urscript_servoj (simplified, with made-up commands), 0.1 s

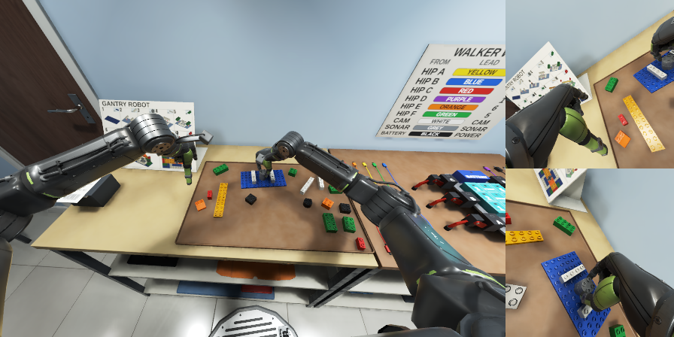R joints 61 29 -59 82 52 -64 17, 607 -112 49, 0 2 -100, 89 45 1, 15, tips 15 25 124, 15 65 125, 7 45 62, -10 43 56, -22 41 51. L joints 82 41 -75 108 55 -85 62, 534 141 165, 0 0 -100, -100 3 0, 71, tips 15 13 123, 15 -103 125, 6 -44 74, -10 -40 66, -21 -39 59. Torso joints 392. Base. Camera 106 -10 546, 72 -9 -68, -12 -99 0
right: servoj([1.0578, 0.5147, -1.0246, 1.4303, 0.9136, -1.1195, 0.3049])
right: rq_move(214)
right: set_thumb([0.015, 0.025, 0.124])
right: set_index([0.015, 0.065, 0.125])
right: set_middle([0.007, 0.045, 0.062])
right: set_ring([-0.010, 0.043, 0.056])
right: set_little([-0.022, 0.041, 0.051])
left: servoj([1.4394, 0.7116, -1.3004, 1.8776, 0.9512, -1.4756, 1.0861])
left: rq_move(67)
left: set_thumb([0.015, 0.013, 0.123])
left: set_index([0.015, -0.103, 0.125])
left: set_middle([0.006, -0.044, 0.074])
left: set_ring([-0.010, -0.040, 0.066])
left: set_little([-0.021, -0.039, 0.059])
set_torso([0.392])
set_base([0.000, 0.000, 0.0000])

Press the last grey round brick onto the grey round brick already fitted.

right: servoj([1.0619, 0.5114, -1.0244, 1.4234, 0.9173, -1.1227, 0.3013])
right: rq_move(250)
right: set_thumb([0.015, 0.024, 0.124])
right: set_index([0.015, 0.064, 0.125])
right: set_ring([-0.010, 0.044, 0.056])
right: set_little([-0.021, 0.041, 0.051])
left: rq_move(68)
left: set_index([0.015, -0.105, 0.124])
left: set_little([-0.022, -0.039, 0.059])
set_base([0.000, 0.000, 0.0004])
